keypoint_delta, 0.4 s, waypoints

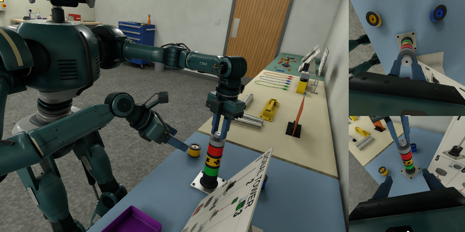R 44 352 603, 77 57 28, 34 0 -94, 81. L 174 343 646, -1 100 0, 59 0 -81, 27. Base. Camera 549, 4 42 91, 100 -10 0

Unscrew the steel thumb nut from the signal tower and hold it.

R500500500 L500500499509500536491500467 B500500500
